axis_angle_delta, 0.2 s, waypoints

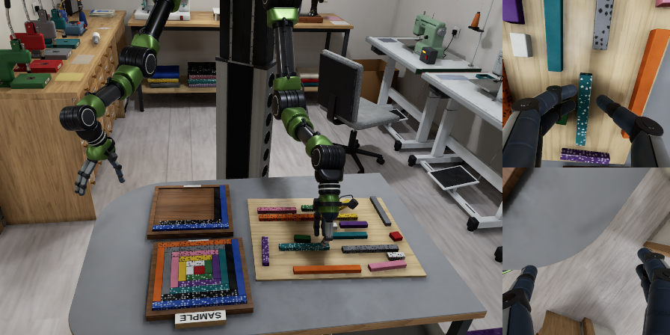R 685 -98 97, 20 2 -98, 96 -22 19, 126, tips 0 -75 146, 12 74 147, -12 74 147. L 531 591 57, 0 0 -100, 86 50 0, 25, tips 0 22 145, 12 -20 147, -12 -21 147. Base. Camera 1437 773 828, -77 -36 -52, -45 89 4

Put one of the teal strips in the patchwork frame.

right position: 0.0 0.0 0.0
left position: -0.2 0.0 -0.9; rotation: -0.14 0.11 0.98 0.5; thumb: 0.0 0.0 0.0; index: 0.0 0.0 0.0; middle: 0.0 0.1 0.0
base: 0.0 0.0 0.0
